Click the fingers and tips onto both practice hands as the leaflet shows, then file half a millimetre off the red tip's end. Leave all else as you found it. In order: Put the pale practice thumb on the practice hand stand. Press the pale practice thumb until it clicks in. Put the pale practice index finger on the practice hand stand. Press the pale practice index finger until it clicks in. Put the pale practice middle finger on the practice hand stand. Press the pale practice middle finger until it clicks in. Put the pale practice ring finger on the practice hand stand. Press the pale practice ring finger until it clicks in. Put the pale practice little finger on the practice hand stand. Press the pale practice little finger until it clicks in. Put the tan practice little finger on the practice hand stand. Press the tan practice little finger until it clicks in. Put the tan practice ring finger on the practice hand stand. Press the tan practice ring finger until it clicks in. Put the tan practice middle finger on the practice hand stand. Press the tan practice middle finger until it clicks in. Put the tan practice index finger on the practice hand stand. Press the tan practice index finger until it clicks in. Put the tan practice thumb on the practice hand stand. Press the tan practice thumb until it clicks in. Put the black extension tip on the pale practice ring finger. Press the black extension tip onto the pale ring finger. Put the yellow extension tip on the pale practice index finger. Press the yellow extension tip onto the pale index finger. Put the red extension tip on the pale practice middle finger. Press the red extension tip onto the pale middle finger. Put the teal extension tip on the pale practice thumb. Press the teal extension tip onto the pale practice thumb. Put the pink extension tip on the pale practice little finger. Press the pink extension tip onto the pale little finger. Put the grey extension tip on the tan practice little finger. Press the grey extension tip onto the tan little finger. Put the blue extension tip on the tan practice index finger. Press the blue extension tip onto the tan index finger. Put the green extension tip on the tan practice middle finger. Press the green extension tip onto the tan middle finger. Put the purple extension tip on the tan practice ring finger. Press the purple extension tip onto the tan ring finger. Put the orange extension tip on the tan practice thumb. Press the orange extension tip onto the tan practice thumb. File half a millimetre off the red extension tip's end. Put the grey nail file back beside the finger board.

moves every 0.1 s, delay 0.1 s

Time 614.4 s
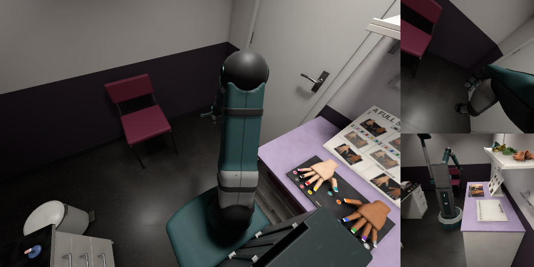C552 R517672411500600500501500600044t515518624i521576625m504576625e519549331 E471552

B446500502
B442500502
B439500502
B435500502
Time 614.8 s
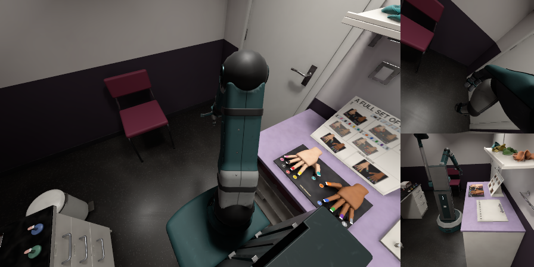C552 R517672411500600500501500600044t515518624i521576625m504576625e519549332 E471552

B432500503
B430500503
B428500503
B426500503
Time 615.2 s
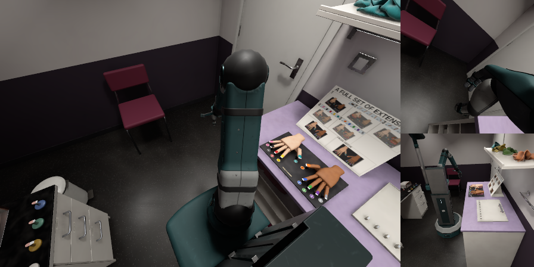C552 R517672411500600500501500600044t515518624i521576625m504576625e518549332 E471552

B426500503
B427500503
B427500503
B428500503
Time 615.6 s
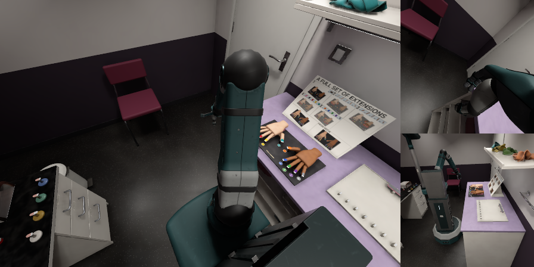C552 R517672411500600500501500600044t515518624i521576625m504576625e520549329 E471552

B430500502
B433500502
B436500502
B439500503
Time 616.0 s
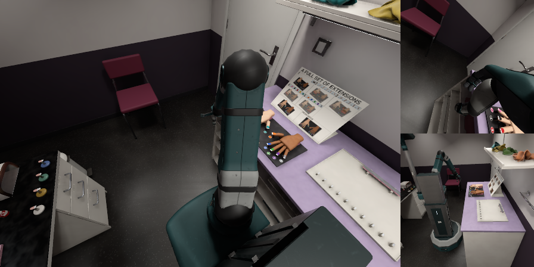C552 R517672411500600500501500600044t515518624i521576625m504576625e518549332 E471552

B443500502
B448500502
B453500502
B458500502
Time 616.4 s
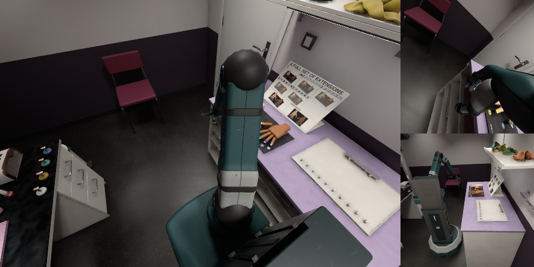C552 R517672411500600500501500600044t515518624i521576625m504576625e519549332 E471552

B464500501
B470500501
B475500501
B482500501
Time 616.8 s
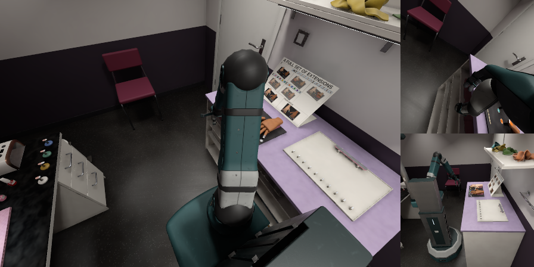C552 R517672411500600500501500600044t515518624i521576625m504576625e519549330 E471552

B489500500
B495500499
B499500496
B500500490
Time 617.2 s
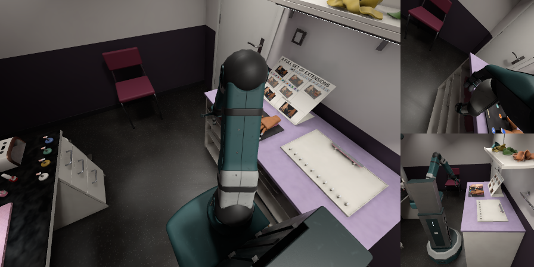C552 R517672411500600500501500600044t515518624i521576625m504576625e520549329 E471552

B500500483
B500500476
R501500500 B500500470
B500500463
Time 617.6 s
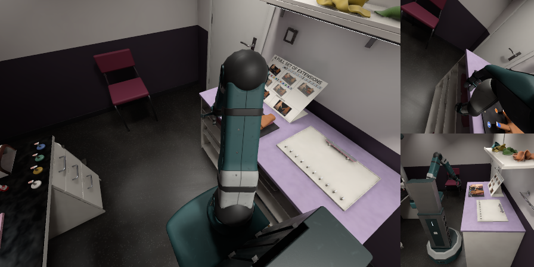C552 R517672411500600500501500600044t515518624i521576625m504576625e519549329 E471552

B501500457
B501500451
B500500446
R501500500 B500500441
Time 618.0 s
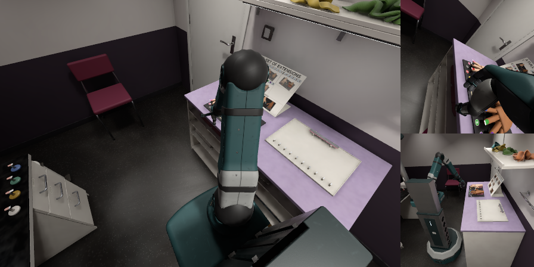C552 R517672411500600500501500600044t515518624i521576625m504576625e519549329 E471552

B500500436
B500500431
B500500427
B500500424
